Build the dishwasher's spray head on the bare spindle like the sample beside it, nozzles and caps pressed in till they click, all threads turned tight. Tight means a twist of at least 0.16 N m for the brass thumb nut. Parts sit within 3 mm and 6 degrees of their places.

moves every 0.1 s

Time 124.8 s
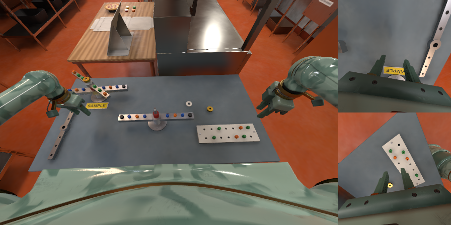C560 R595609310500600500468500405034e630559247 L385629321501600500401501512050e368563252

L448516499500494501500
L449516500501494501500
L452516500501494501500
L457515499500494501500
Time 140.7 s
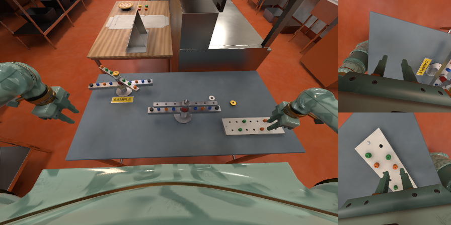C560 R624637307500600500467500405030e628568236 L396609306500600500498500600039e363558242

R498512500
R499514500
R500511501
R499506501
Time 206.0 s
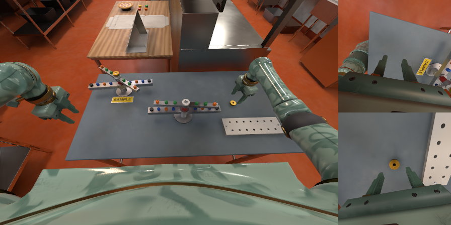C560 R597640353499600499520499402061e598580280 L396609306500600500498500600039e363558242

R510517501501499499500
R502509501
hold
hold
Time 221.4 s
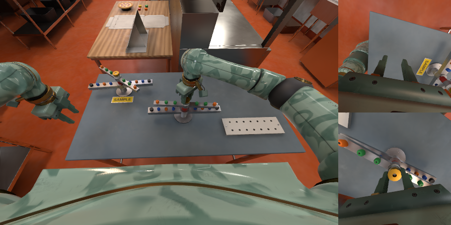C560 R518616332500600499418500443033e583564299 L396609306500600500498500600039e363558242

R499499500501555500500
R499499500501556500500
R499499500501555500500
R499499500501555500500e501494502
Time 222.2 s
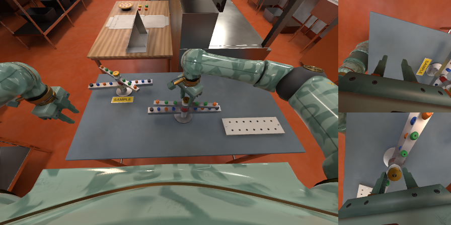C560 R518616332500600500444500583044e584556302 L396609306500600500498500600039e363558242

hold
hold
R501500500501500500500
hold
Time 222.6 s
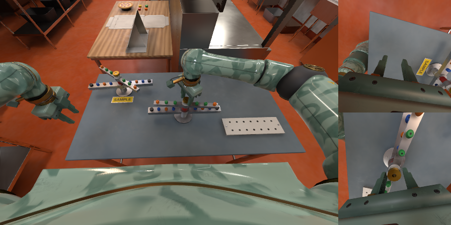C560 R518616332500600500448500586044e584556302 L396609306500600500498500600039e363558242

hold
R500499499
hold
R500499500500496500500
R500500500500477500500
R500500499500456500500e499510497
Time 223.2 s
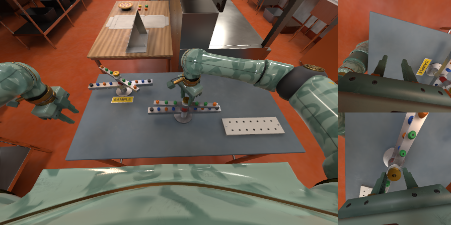C560 R518616332500600500437500578044e585556302 L396609306500600500498500600039e363558242

R500500499500446500500
R500500499500445499500
R501500500500445499500
R500500500500444500500
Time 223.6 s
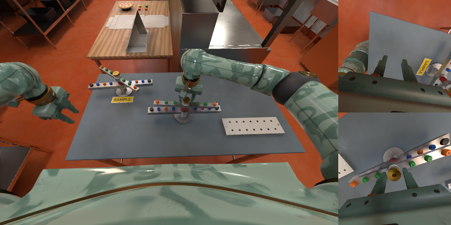C560 R518616332500600500400500508044e584560300 L396609306500600500498500600039e363558242

R500500500500445500500e498511496
R500499499500445500500
R501499499500444500500
R500500500500444499500
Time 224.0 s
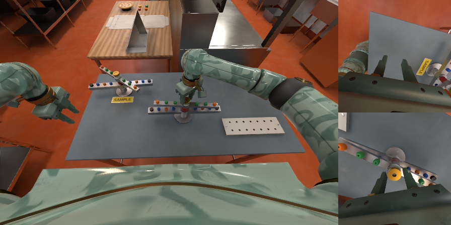C560 R518616332500600500426499433044e584564299 L396609306500600500498500600039e363558242

R500500500500445499500e496510497
R500500500500445500500
R500500499500445500500
R501500499501445500500
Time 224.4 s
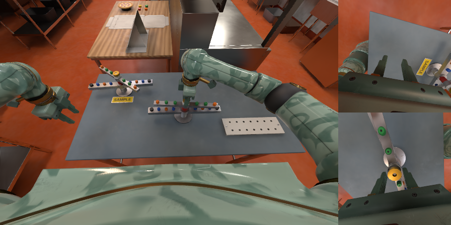C560 R518616332500600499499499400044e582568298 L396609306500600500498500600039e363558242

R500499500501445500500e497510496
R501500500500445499500
R500500500500445499500
R500500500500444500500
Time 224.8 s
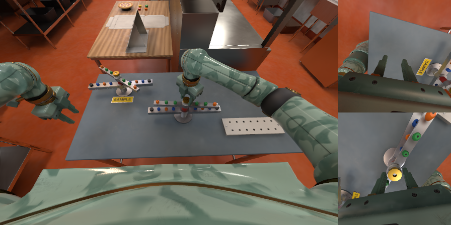C560 R518616332500600500572500431044e581571296 L396609306500600500498500600039e363558242

R500500499500444500500e496510495
R500500499500444500500
R500500500500445500500
R500500500500445500500e495510495
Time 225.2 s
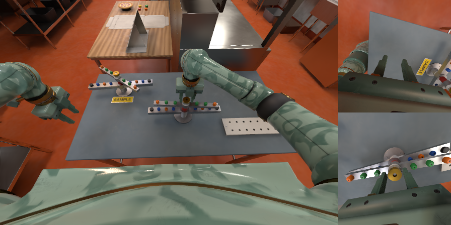C560 R518617332500600500600500507044e579575295 L396609306500600500498500600039e363558242

R500499500500445500500
R500500499500445500500
R501500500501445500500e494510495
R501500499500444500500
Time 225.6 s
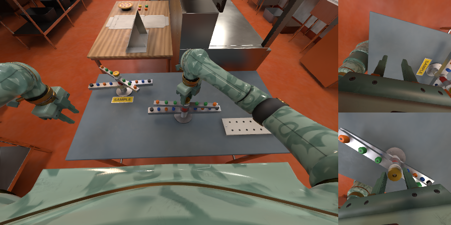C560 R518616332500600500563500578044e577579292 L396609306500600500498500600039e363558242

R500499499500445500500e493510495
R500499500500449500500
R500500500500468500500
R500500499500487499500
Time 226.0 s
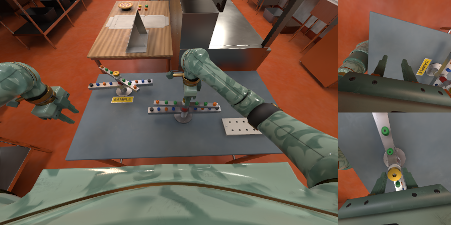C560 R518616332500600500500500600044e575582291 L396609306500600500498500600039e363557242

hold
R500500500500500500460
R500500500500501501460
R500500500500501500460
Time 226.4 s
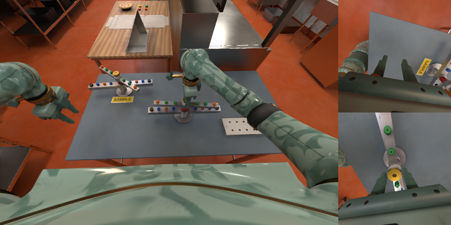C560 R518616332500600500497500600044e575582291 L396609306500600500498500600039e363557242

hold
hold
R500499499
R500499500500500500490
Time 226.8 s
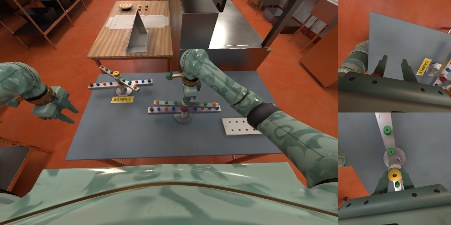C560 R518616332500600500498500600033e575582291 L396609306500600500498500600039e363557242

R500499500500500500490
R500499500501500500490
hold
R500499500500504500500
R500499500500523500500
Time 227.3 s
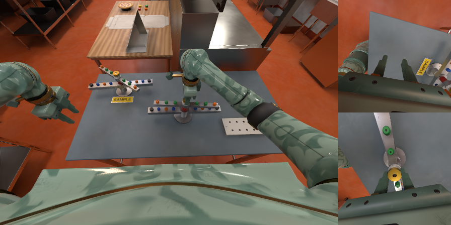C560 R518616332500600500504500600033e575582291 L396609306500600500498500600039e363557242

R500499500501543500500e505495502
R500499500501553500500
R500499500501555500500
R500499500501555500500e506492504
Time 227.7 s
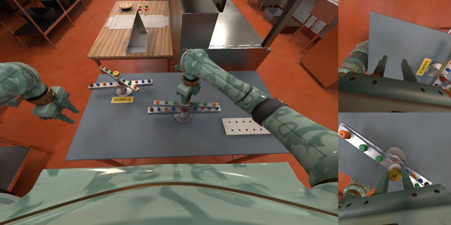C560 R518617332500600499573500569033e577578293 L396609306500600500498500600039e363558242

R500499500501555500500
R500499500501556500500
R500499500501555500500
R500499500501555500500e504493503
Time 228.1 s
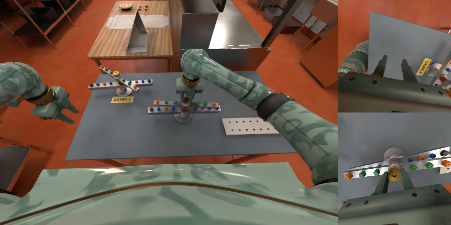C560 R518617332500600499600500493033e579575295 L396609306500600500498500600039e363558242

R500499500501555500500
R500499500501556500500
R500499500501556500500
R499499500501555500500e503493503
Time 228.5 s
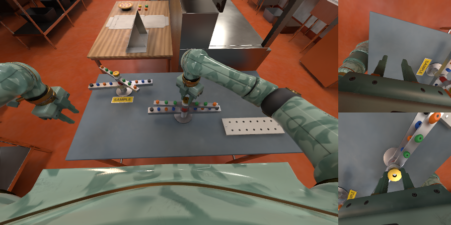C560 R518617332500600500562500422033e581571296 L396609306500600500498500600039e363558242

R499499500500555500500
R499499500500555500500
R499499500501556500500
R499499500501556500500e502494503
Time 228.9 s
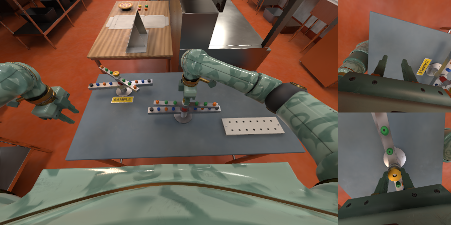C560 R518617332500600499485499401033e582567298 L396609306500600500498500600039e363558242

R499499500500555500500
R499499500500555500500
R499499500501556500500
R499499500501555500500
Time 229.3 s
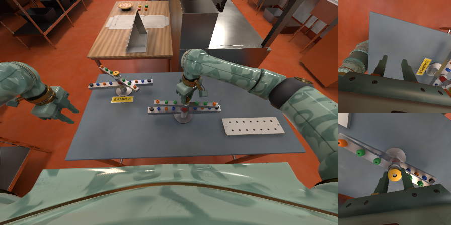C560 R518617332500600500418500443033e583564299 L396609306500600500498500600039e363557242

R499499500500556500500e501494502
R499499500500556500500
R499499500500555500500
R499499500500555500500
